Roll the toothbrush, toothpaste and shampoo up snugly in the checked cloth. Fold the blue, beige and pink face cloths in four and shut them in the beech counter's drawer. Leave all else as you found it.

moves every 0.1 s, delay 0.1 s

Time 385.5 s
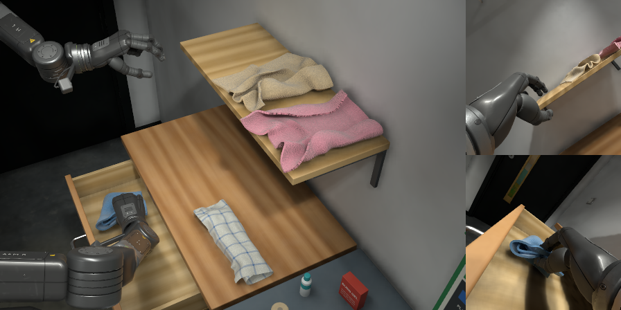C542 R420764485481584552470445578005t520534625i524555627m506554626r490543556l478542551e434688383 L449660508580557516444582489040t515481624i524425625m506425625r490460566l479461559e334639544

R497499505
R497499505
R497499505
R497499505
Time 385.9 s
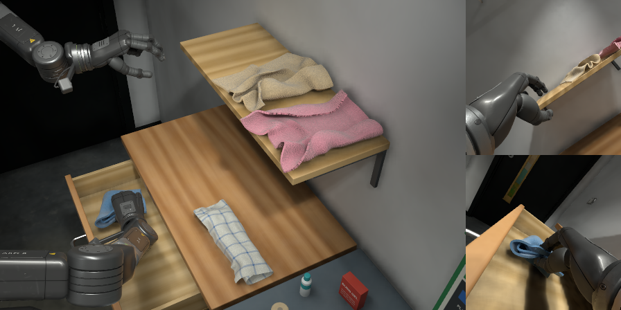C542 R419764487481584552471445578005t520534625i524555627m506554626r490543556l478542551e434688385 L449660508580557516444582489040t515481624i524425625m506425625r490460566l479461559e334639544

R496499505
R496499504
R497499504
R497499505
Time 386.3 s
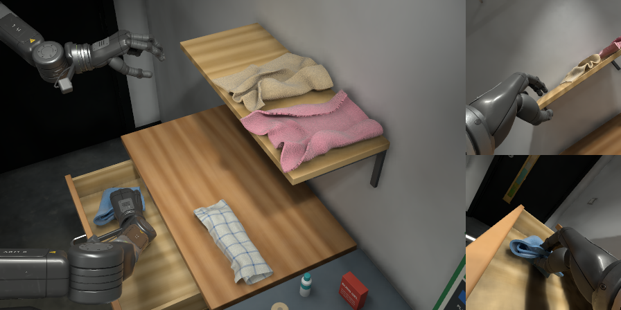C542 R418764489481584552470445578005t520534625i524555627m506554626r490543556l478542551e433689387 L449660508580557516444582489040t515481624i524425625m506425625r490460566l479461559e334639544

R497499505
R497499505
R497499504
hold
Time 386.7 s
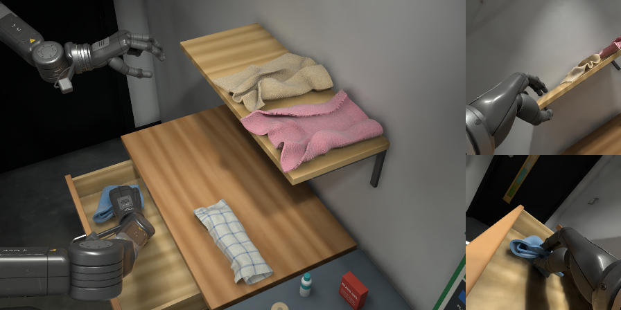C542 R417764492481584552470445578005t520534625i524555627m506554626r490543556l478542551e433690388 L449660508580557516444582489040t515481624i524425625m506425625r490460566l479461559e334639544

R499499500
R499499500
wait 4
Rt498524491i497486495m499489495
R499498499t497511496i499497498m500500498r500499502l500500502
Rt496492499i500514500m500516500r500499504l501499503
Rt495481499i500520499m500520499r500498509l500499506
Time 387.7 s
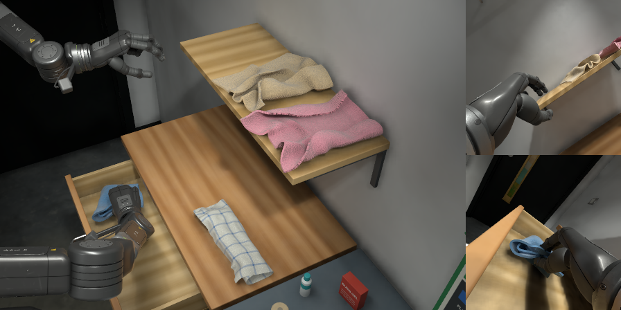C542 R416764492481584552470445578006t520534625i524556627m506555626r490543556l478542551e433690389 L449660508580557516444582489040t515481624i524425625m506425625r490460566l479461559e334639544

Rt495479499i500521498m499522499l500499504
Rm500514499
Rt500494500m500506500r500500502l500500502
Rt500499500i500501500
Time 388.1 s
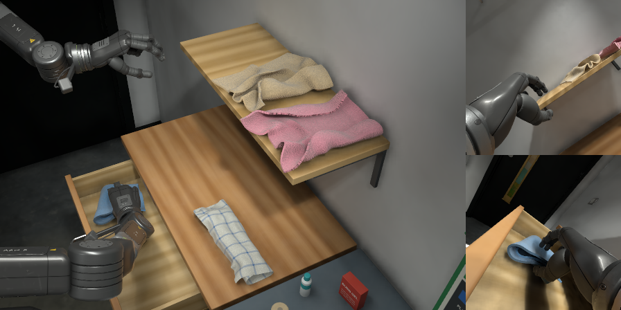C542 R416764492481584552470445578049t515515624i524578625m506578625r490541565l478540556e433690389 L449660508580557516444582489040t515481624i524425625m506425625r490460566l479461559e334639544

hold
Rt500501500l500500501
hold
R500498499
R500497498l501499501
hold
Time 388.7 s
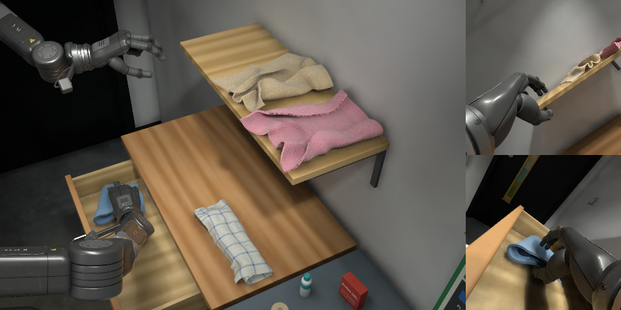C542 R416764492481584552470445578050t515514624i524579625m506579625r490541566l478540558e433690389 L449660508580557516444582489040t515481624i524425625m506425625r490460566l479461559e334639544

R500497498
R500497497
R501497496
R501498495
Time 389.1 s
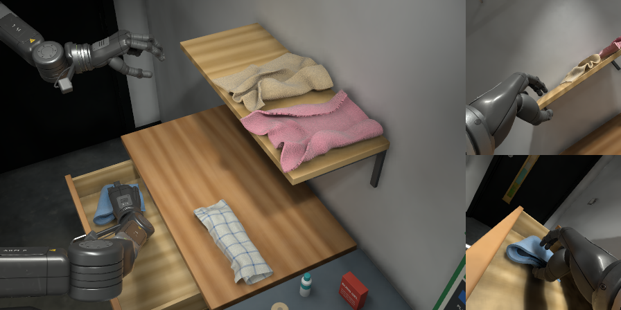C542 R417763491481584552471445578050t515514624i524579625m506579625r490541566l479539559e433689388 L449660508580557516444582489040t515481624i524425625m506425625r490460566l479461559e334639544

R501498494
R502498492
R503497491
R503497491
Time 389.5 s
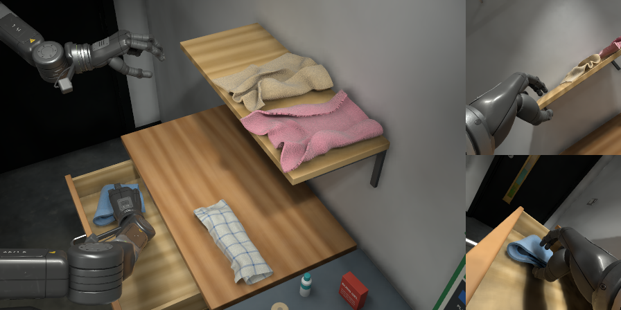C542 R418763488482584552470445578050t515514624i524579625m506579625r490541566l479539559e434688386 L449660508580557516444582489040t515481624i524425625m506425625r490460566l479461559e334639544

R502498491
R502498491
R503496490
R503494490
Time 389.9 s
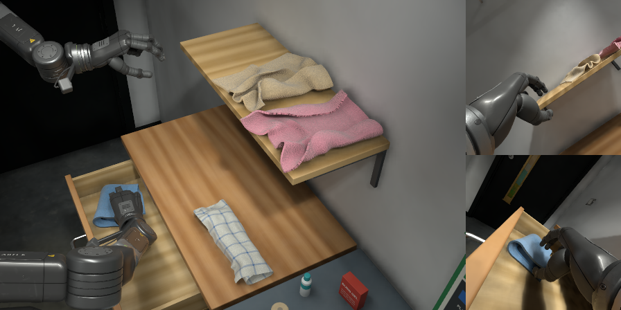C542 R419762485481584552471445578050t515514624i524579625m506579625r490541566l479539559e434687383 L449660508580557516444582489040t515481624i524425625m506425625r490460566l479461559e334639544

R503493490
R503492490
R503489490
R503484490500501500500
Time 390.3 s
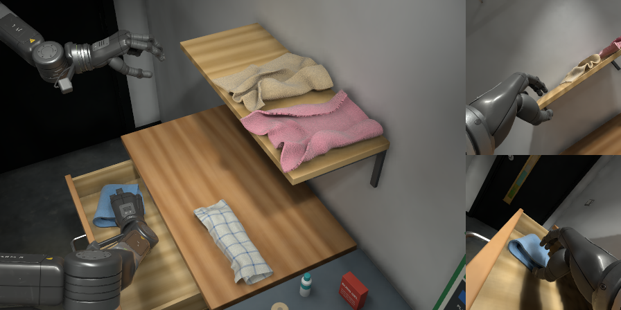C542 R420759481482584552470445578050t515514624i524579625m506579625r490541566l479539559e434684379 L449660508580557516444582489040t515481624i524425625m506425625r490460566l479461559e334639544

R503479491500503501500
R503474490500504501500
R504472490500504501500e500480484
R505472490501505501500e499482483
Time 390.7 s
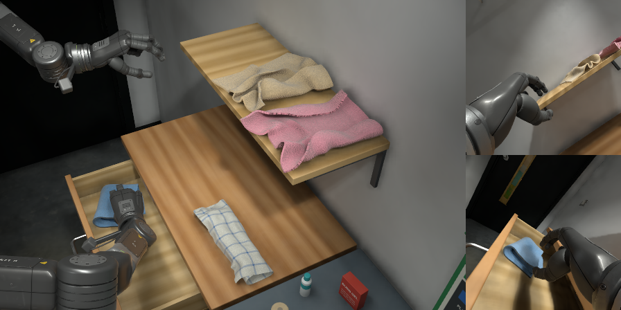C542 R422750477483583553474445579050t515514624i524579625m506579625r490541566l479539559e435679372 L449660508580557516444582489040t515481624i524425625m506425625r490460566l479461559e334639544

R505472489502507500500
R505472487502510500500
R505472486503512501500
R506472486504515501500
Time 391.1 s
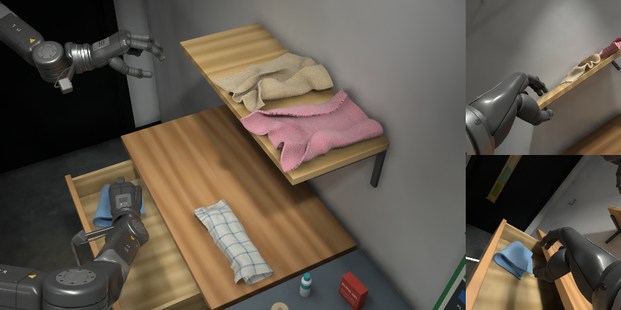C542 R425738472489582556485443581050t515514624i524579625m506579625r490541566l479539559e433674361 L449660508580557516444582489040t515481624i524425625m506425625r490460566l479461559e334639544

R505474487504515500500
R504480489503512500500
R503487492502508500500
R502494496501504500500
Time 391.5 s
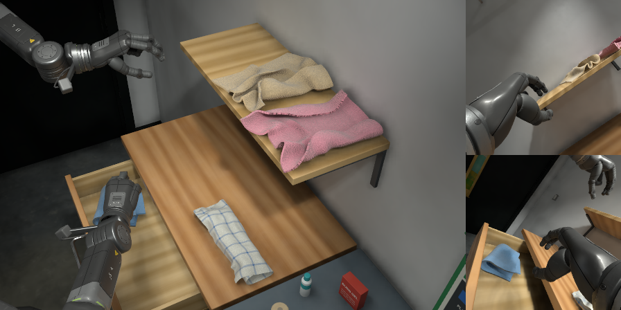C542 R428729467500579561501439579050t515514624i524579625m506579625r490541566l479539559e427686344 L449660507580557516444582489040t515481624i524425625m506425625r490460566l479461559e334639544

hold
R499498501
hold
L499498499
L505497496501500499500
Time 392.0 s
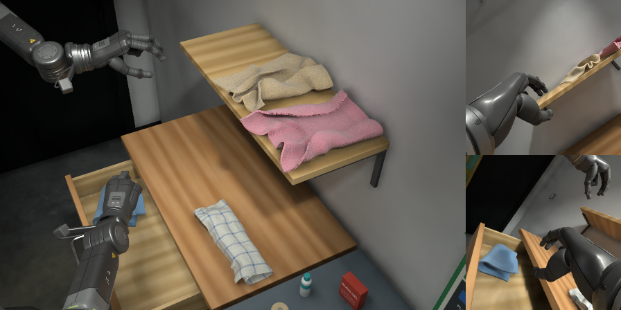C542 R428728466502579561502439579050t515514624i524579625m506579625r490541566l479539559e426689342 L449660508580557516444582489040t515481624i524425625m506425625r490460566l479461559e334639544

L516494491502500498500e518505494
L529491483503500498500e531510489
L539490475503500497500e542518484
L543492470501500496500e547522478
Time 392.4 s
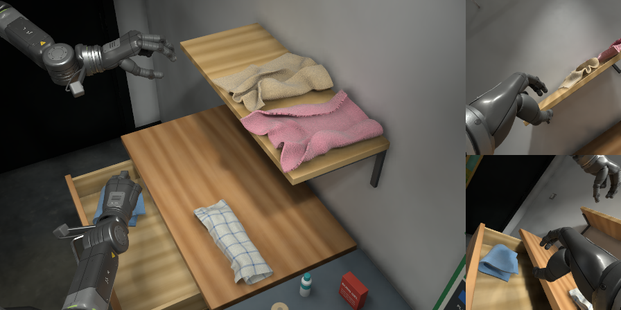C542 R428728467502579561502439579050t515514624i524579625m506579625r490541566l479539559e426689342 L459657502582555518446583492040t515481624i524425625m506425625r490460566l479461559e342641541

L542496470e547527476
L536500473498499498500e540529476
L526503480497498499500e531525479
L515501488e519515485
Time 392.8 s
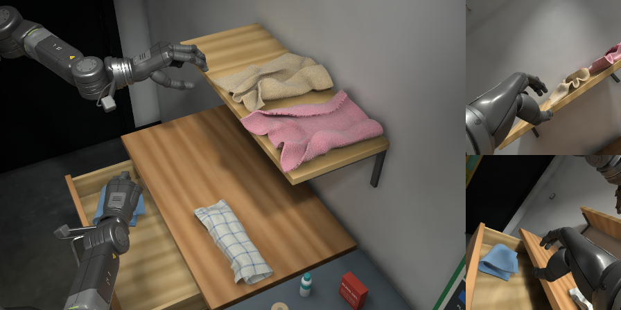C542 R429728466501579561502439579050t515514624i524579625m506579625r490541566l479539559e426689342 L476657490583553518448585490040t515481624i524425625m506425625r490460566l479461559e360652532

L505502496e508508494
Le502503499
hold
hold
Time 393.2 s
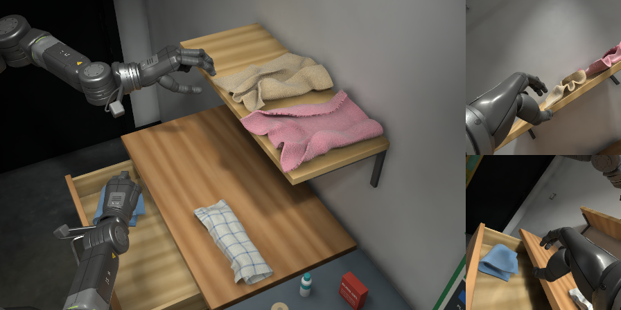C542 R428728466501579561502439579050t515514624i524579625m506579625r490541566l479539559e426689342 L479657488583553519448585489040t515481624i524425625m506425625r490460566l479461559e365655528

hold
hold
hold
L497498502
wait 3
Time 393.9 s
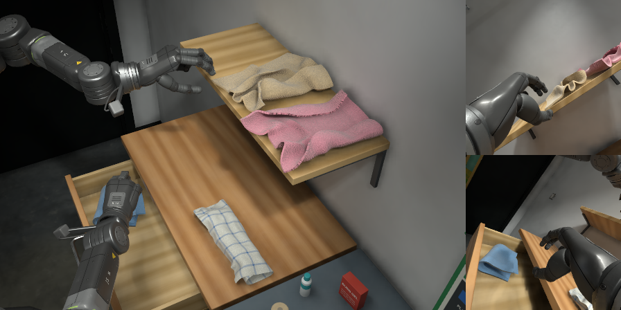C542 R428728466501579561502439579050t515514624i524579625m506579625r490541566l479539559e426689342 L479657489583553519448585489040t515481624i524425625m506425625r490460566l479461559e365655528

L500500501
L502501502
L505503503499500500500
L508505504
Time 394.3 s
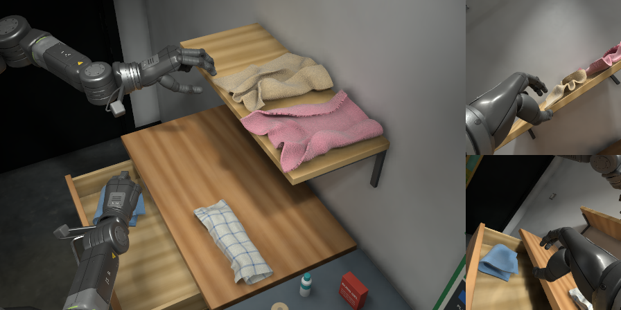C542 R428728466501579561502439579050t515514624i524579625m506579625r490541566l479539559e426689342 L480658489583553518448585489040t515481624i524425625m506425625r490460566l479461559e365656528

L511507505
L512508506
L510508505
L508506504
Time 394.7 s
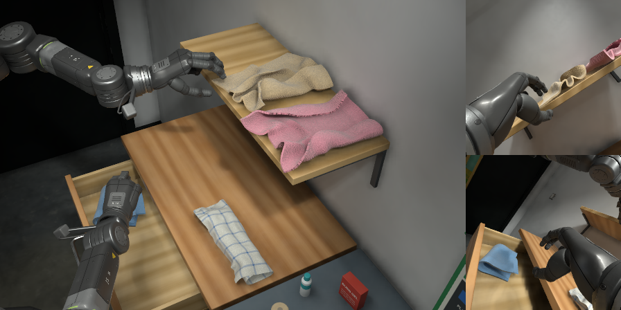C542 R428728466501579561502439579050t515514624i524579625m506579625r490541566l479539559e426689342 L485662491583553518448585488040t515481624i524425625m506425625r490460566l479461559e367659526

L505504502
L502503502
hold
L499499501
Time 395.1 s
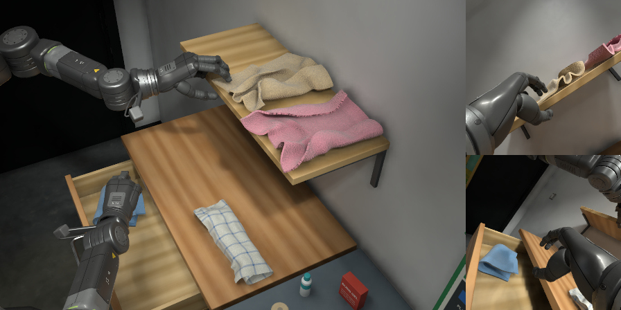C542 R428728466501579561502439579050t515514624i524579625m506579625r490541566l479539559e426689342 L487664492583553518448585488040t515481624i524425625m506425625r490460566l479461559e369661525

L499498501
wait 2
L498500501
L498501501
L499503501
L499504501
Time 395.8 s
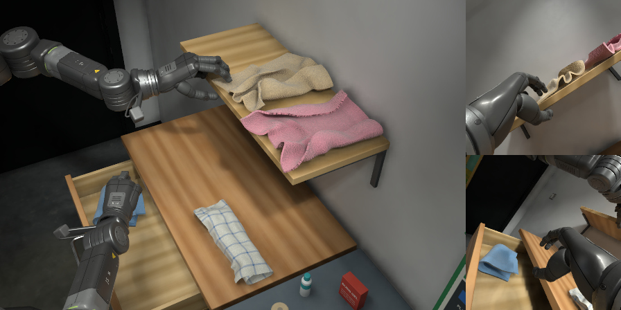C542 R428728466501579561502439579050t515514624i524579625m506579625r490541566l479539559e426689342 L488664492583553518448585488040t515481624i524425625m506425625r490460566l479461559e369662525

L499505500
L498504500e501500499
L498502500
L499498501
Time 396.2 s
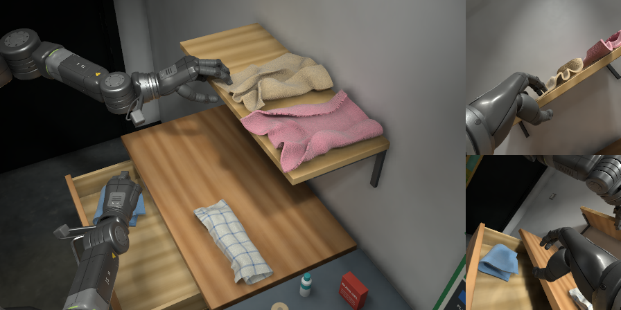C542 R428728466501579561502439579050t515514624i524579625m506579625r490541566l479539559e426689342 L488666492583553518448585488041t515481624i524424625m506425625r490460566l479461559e369663525

Li500502500m500502500
hold
Li500502500
hold
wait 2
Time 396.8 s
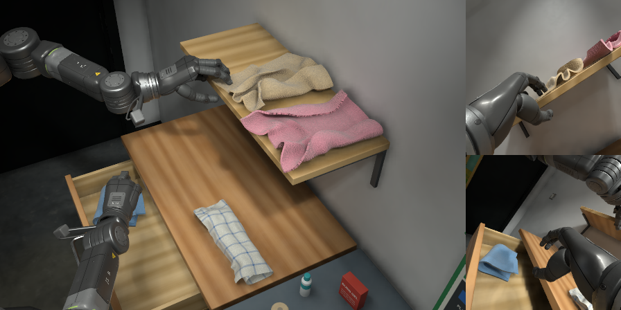C542 R428728466501579561502439579050t515514624i524579625m506579625r490541566l479539559e426689342 L488666492583553518448585488041t515481624i524425626m507425626r490460566l479461559e369662525

L498499500
L497500500
L496500499i499502499m499501499
L494500499
L493499498
L493499498i500503500m500502500
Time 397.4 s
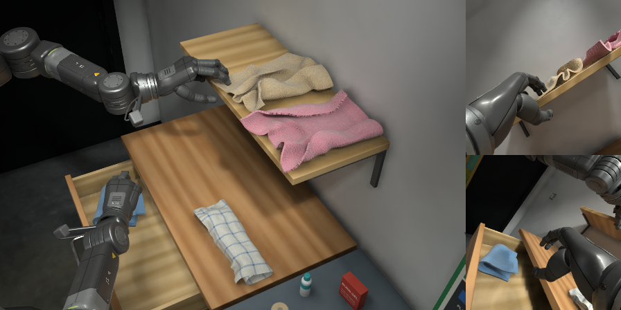C542 R428728466501579561502439579050t515514624i524579625m506579625r490541566l479539559e426689342 L487666492583553518448585488041t515481624i523425625m506425625r490460566l479461559e369662526

L493500498
L492500498
L492499498
L493499498i500504500
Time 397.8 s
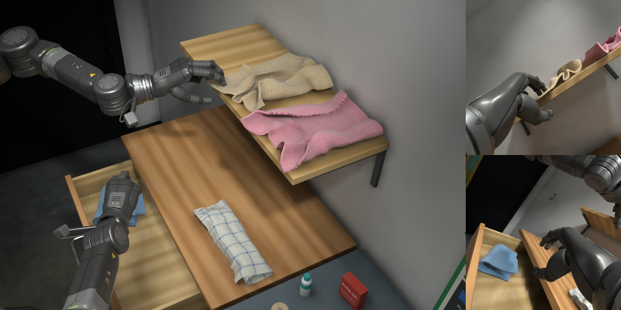C542 R428728466501579561502439579050t515514624i524579625m506579625r490541566l479539559e426689342 L484666491583553518448585488041t515481624i524425625m506425625r490460566l479461559e368662527

L494500499m501503499
L495500499
L496500499i500504499
hold
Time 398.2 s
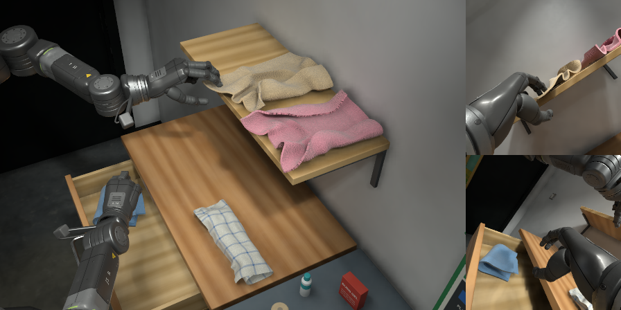C542 R428728466501579561502439579050t515514624i524579625m506579625r490541566l479539559e426689342 L482666490583553518449585488041t515481624i524425626m507426625r490460566l479461559e367662528

L498500500i500504499
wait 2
L499498501t500496500i500505500m499504500
Lt500495500
L499497500t500495500m500504500
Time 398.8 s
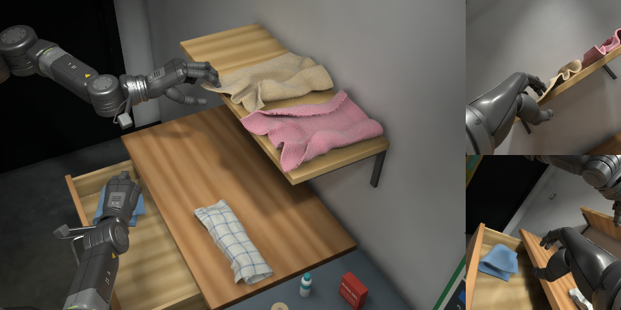C542 R428728466501579561502439579050t515514624i524579625m506579625r490541566l479539559e426689342 L482666490583553518448585488039t515480624i524426625m507427625r490460566l479461559e367662528

L499497500t500496500i499506500m500505500
L499496500t500496500i499506500
L499495501t500496500i500506500m500505500
L499495501t500496500i500507499m500505500
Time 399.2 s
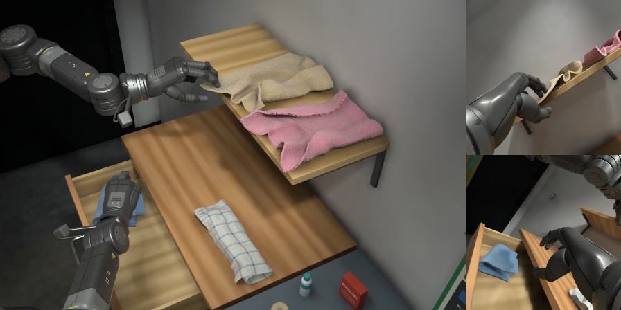C542 R428728466501579561502439579050t515514624i524579625m506579625r490541566l479539559e426689342 L482665490583553518448585488030t515475624i524430626m506431625r490460566l479461559e367662528

L499495501t500496500i500507499m500505500
L499495500t500496500i500507500m500505500
L499495500t500496500i500506500m500505500
L499496500501500500500t500496500i500506500m500505500
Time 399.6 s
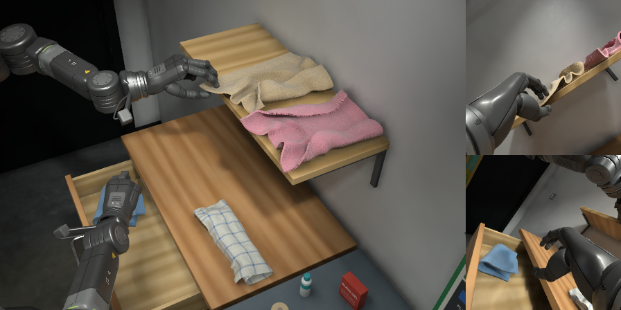C542 R428728466501579561502439579050t515514624i524579625m506579625r490541566l479539559e426689342 L482664490583553518448585488018t515470624i524437626m506436625r490460566l479461559e367661528

L499496501t500496500i500507500m500505500
L499495501t500496500i500507500m500506500
L498495501t500495500i499508499m500506500
L498496500t500495500i499509499m500506500
